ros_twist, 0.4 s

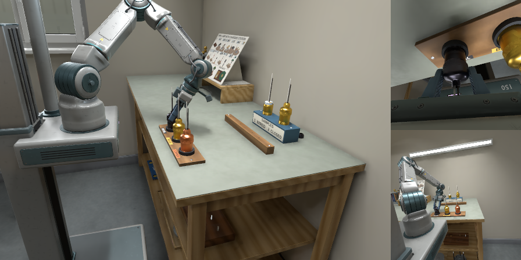R 388 50 75, -49 14 -86, -26 -97 -1, 46. Base. Camera 215 -931 432, 25 89 -39, 97 -26 2

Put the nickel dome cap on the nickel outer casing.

twist: {linear: {x: 0.001, y: -0.002, z: 0.001}, angular: {x: 0.00, y: 0.01, z: -0.78}}
gripper: {position: 0.036}
cmd_vel: {linear: {x: 0.000, y: 0.000}, angular: {z: 0.000}}
